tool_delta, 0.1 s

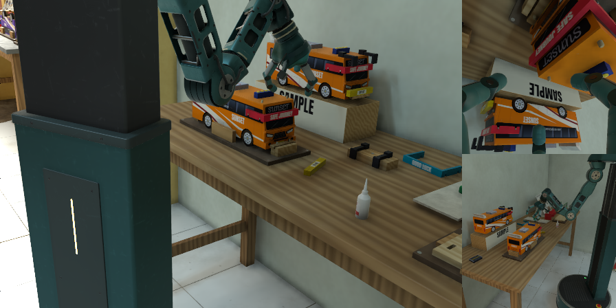R 172 280 1284, 17 81 56, -69 -31 66, 88, tips 0 -53 152, 45 26 152, -45 26 152. Base. Camera 481, 1 36 93, 100 -3 0

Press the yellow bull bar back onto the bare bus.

R498482495497480533499t500500500i500500500m500500500
